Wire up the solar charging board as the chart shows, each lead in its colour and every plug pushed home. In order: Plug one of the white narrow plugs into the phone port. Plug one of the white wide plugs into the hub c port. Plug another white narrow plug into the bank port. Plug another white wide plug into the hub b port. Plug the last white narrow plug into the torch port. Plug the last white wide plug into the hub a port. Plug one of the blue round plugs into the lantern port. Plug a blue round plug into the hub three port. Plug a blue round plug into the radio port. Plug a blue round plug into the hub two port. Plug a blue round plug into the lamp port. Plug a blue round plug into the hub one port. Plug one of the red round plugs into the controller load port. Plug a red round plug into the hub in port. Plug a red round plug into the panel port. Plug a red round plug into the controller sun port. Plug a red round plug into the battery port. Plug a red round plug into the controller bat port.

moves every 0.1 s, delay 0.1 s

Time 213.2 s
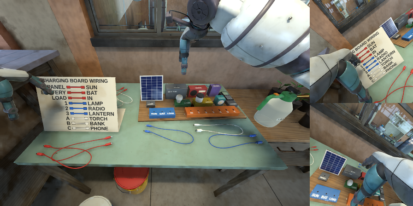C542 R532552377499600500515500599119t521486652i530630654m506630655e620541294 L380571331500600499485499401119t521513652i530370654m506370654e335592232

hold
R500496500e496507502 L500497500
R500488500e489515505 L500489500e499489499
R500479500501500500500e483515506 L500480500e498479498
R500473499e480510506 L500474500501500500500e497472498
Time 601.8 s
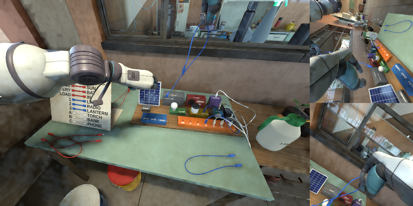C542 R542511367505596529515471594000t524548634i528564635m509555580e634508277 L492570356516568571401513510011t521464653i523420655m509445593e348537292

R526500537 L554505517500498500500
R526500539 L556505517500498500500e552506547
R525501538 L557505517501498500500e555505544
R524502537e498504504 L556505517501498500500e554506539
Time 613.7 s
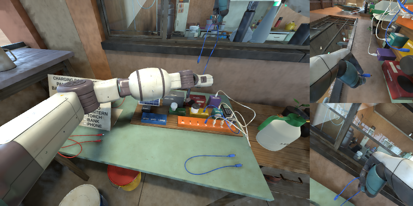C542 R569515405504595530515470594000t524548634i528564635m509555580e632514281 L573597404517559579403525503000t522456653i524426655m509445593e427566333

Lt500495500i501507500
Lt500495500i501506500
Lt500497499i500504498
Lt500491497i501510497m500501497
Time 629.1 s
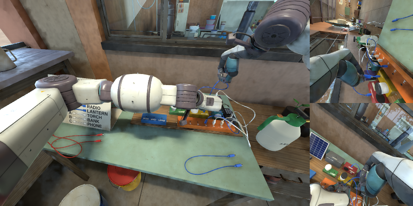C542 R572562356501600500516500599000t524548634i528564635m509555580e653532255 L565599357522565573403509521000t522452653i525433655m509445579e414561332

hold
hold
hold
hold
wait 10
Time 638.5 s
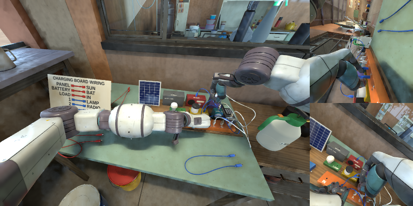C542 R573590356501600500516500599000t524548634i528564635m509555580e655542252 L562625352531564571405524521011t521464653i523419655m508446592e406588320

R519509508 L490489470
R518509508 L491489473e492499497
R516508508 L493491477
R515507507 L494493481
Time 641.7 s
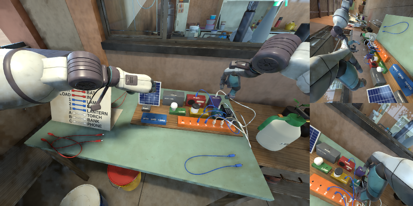C542 R586580362501600500516500599039t522517645i522599646m509554593e657539247 L488572354517568571402513512011t521464653i523419655m508446593e345537287

R500462501 L496493503
R500468500
R500471500e499488502
R500476500
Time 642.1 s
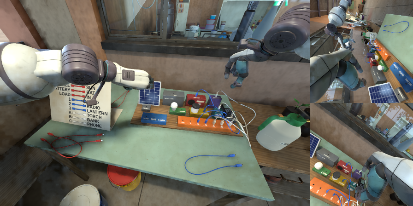C542 R586565362501600500516500599039t522517645i522599646m509554593e656535249 L486569354516569571401512511011t521464653i523419655m508446593e344536286

R500480500
R500487500
hold
hold
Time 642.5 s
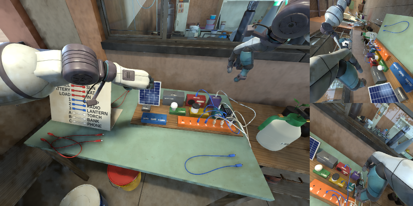C542 R586558362501600500516500599039t522517645i522599646m509554593e656531250 L486569354516569571401512511011t521464653i523419655m508446593e344536286

hold
R499500499500499500500t500500499i500500499
R497502495500495500500t501504494i501496494
R495504490500491500500t502507488i502493489
R492506485500486500500t502509490i502491491
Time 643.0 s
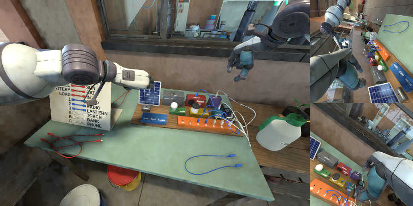C542 R586558361501600500514500599037t522518643i523598644m509554593e656532249 L486570354516569571401512511011t521464653i523419655m508446593e344536286

R491507481500484501500t501510494i502491495
R490508480500482501500t500509498i501490499
R489508479500481501500t500507500i500495500e507504482
R489509479499481500500i500495500e506501484
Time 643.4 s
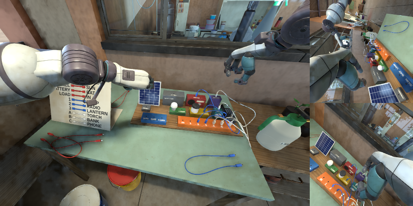C542 R582561354501600500492500600020t524530633i525586635m509554593e658534243 L486569354516569571401512511011t521464653i523419655m508446593e344536286

R489509479499481501500t500501500i500496500
R489509479499481501500
R489508479500481501500t500502500i500498500
R490508479500481501500t500503500 L500500500
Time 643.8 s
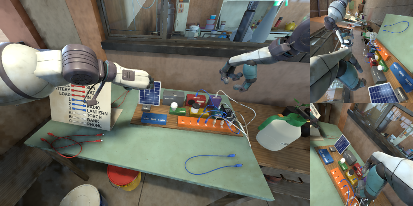C542 R577564346501600500466500594013t524534633i526580635m509554593e661535237 L486570354516569571401512511011t521464653i523419655m508446593e344536286

R489508479499481501500t501500500i500498500
R489509479499481501500t501502499i501496499m500500497
R489509480499481500500t500502500i500500499m499500500
R489509480499481500500t500502499i500500499
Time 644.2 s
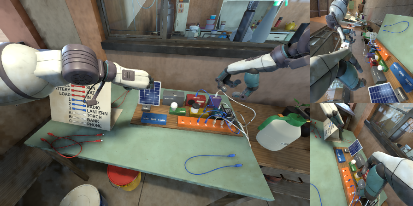C542 R572568337501600501442500581011t524535633i526578635m509554592e662537233 L486570354516569571401512511011t521464653i523419655m508446593e344536286

R489508479499481501500t500501500i500502500m500500502
R489508479499481501500i500501501e501502496
R489508479499481501500e500501498
R489509479499481500500e501502498
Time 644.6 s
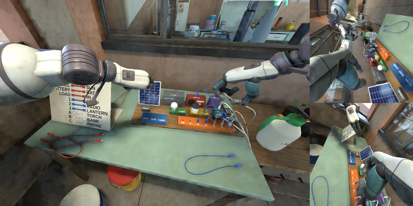C542 R568571329500600501422500563009t524537633i526579635m508554593e663539230 L486570354516569571401512511011t521464653i523419655m508446593e344536286

R489509479499481500500
R489509479499481500500
R489508480499481501500
R489510480499481500500
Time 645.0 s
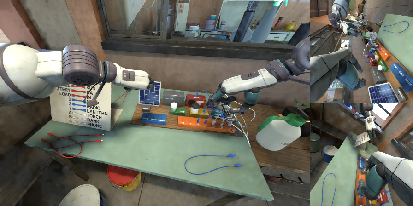C542 R563575320501600501408500540009t524537633i526579635m509554593e663541230 L486570355516569571401512511011t521464653i523419655m508446593e344536286

R490511480499481500500
R490511480499481500500
R490511481499481500500
R489512481499481500500e498503509
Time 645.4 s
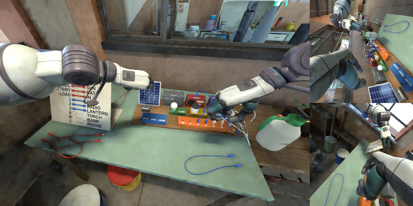C542 R559579312500600501401500514009t524537633i526579635m509554593e662543232 L486570355516569571401512511011t521464653i523419655m508446593e344536286

R490514482499481500500
R491515483499482500500
R491516484499482500500
R491517484499481500500
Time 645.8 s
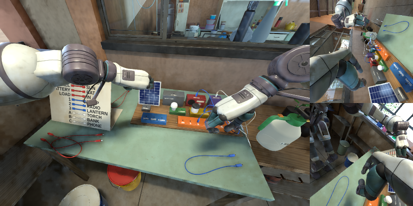C542 R555584304500600501401500487009t524537633i526579635m509554593e661545236 L486570354516569571401512511011t521464653i523419655m508446593e344536286

R492518485500481500500
R493519486500481500500
R493520487499481500500e493508516
R494521488499481500500e492507517
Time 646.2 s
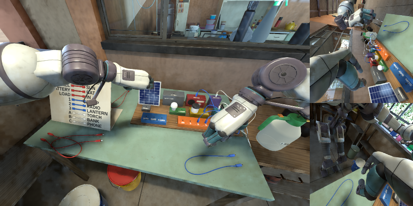C542 R551592298500600501408500462009t524537633i526579635m509554593e659549241 L486570354516569571401512511011t521464653i523419655m508446593e344536286

R494522490500481500500
R495523491500482499500
R496523492499482499500
R497523494499481499500
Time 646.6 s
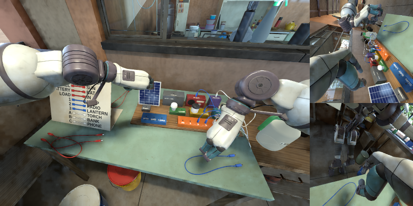C542 R549601294499600501421500438009t524537633i526579635m509554593e656553248 L486570355516569571401512511011t521464653i523419655m508446593e344536286

R497523495500481500500
R497524496500481500500e489510518
R497524496500481500500
R498524496500482499500
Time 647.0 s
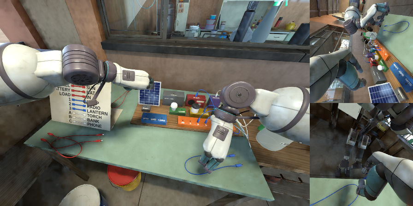C542 R548611292499600500441500420009t524537633i526579635m509554593e652558255 L486570355516569571401512511011t521464653i523419655m508446593e344536286

R498524496500484499500
R498527496500488500500
R497531495500493500500
R497532494e496513501
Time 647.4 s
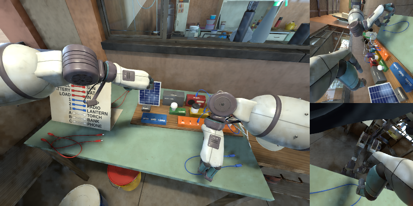C542 R547621290499600500460500408009t524537633i526579635m509554593e648563260 L486570355516569571401512511011t521464653i523419655m508446593e344536286

R498528495e498508500
R499516498e500504499
R499506499
hold
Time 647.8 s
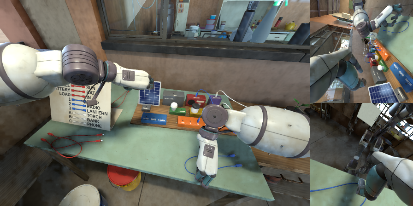C542 R546632288500600499462499407009t524537633i526579635m509554593e647568260 L486570354516569571401512511011t521464653i523419655m508446593e344536286

hold
R500506501
R500512502
R500518502499500500500
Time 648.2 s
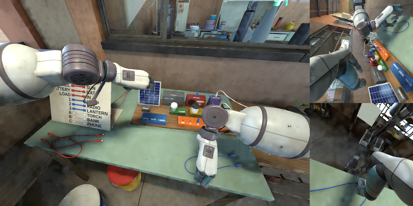C542 R546633289500600500462500407009t524537633i526579635m509554593e647568260 L486570355516568571401512511011t521464653i523419655m508446593e344536286

R499520501
R499520501499500500500
R500517501
R500514500
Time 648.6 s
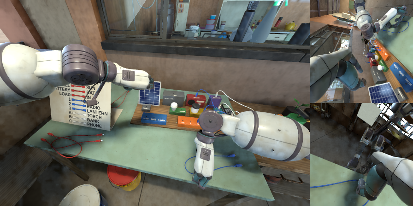C542 R545641289500600498462498407009t524537633i526579635m509554593e645573261 L486570354516569571401512511011t521464653i523419655m508446593e344536286

R500512500
R500509501
R500507500
hold
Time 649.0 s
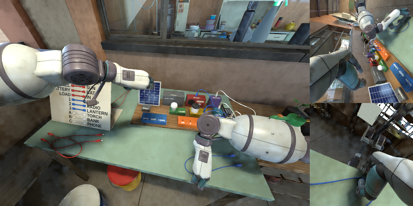C542 R546646289500600498462498408009t524537633i526579635m509554593e645574260 L486570355516569571401512511011t521464653i523419655m508446593e344536286

R500502500
hold
Ri499501501
R500502500t500501500i500500501
R500505500t500505500i500496501
R500507500
R501507501499500501500
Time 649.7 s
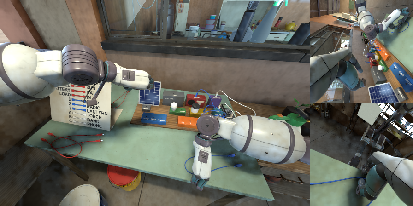C542 R545646289500600498462498407007t524538633i527578634m509554593e645575260 L486570355516568571401512511011t521464653i523419655m508446593e344536286

Ri500497502
Ri500497502
Rt500501501
Rt500502501i500497501
